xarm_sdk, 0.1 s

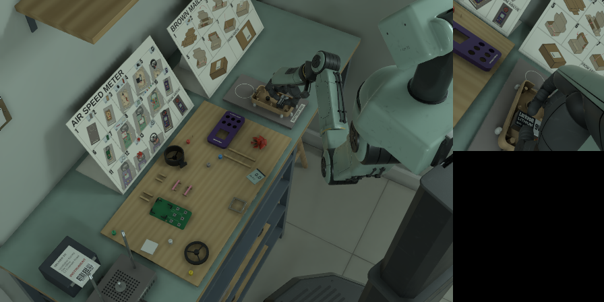R 612 -237 835, 0 1 -100, 95 31 0, 10, tips 22 35 129, 24 74 131, 8 54 76, -14 52 67. Base. Camera -284 667 2288, 47 -35 -81, -61 -79 -1
arm.set_servo_cartesian([611.7, -237.2, 835.0, 179.9, -0.6, 107.8])
arm.set_gripper_position(73)
arm.move_thumb(22.4, 35.1, 129.1)
arm.move_index(23.6, 74.5, 131.2)
arm.move_middle(8.4, 53.8, 76.0)
arm.move_ring(-13.5, 52.1, 67.2)
base.move(0.0, 0.0, 0.0)

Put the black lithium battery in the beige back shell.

arm.set_servo_cartesian([611.5, -241.1, 826.9, 180.1, -0.2, 107.7])
arm.set_gripper_position(0)
arm.move_thumb(22.5, 40.9, 126.0)
arm.move_index(24.6, 67.5, 128.1)
arm.move_middle(8.4, 53.8, 75.9)
arm.move_ring(-13.5, 52.2, 67.3)
base.move(0.2, 0.0, 0.0)
